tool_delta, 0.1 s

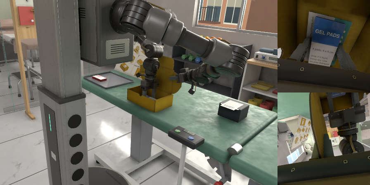R 209 397 1267, -64 34 68, -73 0 -68, 2. L 85 537 1284, -1 100 0, 73 0 68, 66. Base. Camera 564, 2 36 93, 100 -5 0

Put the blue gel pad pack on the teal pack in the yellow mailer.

R500500500500500500498 L500500501500500500505 B500500500
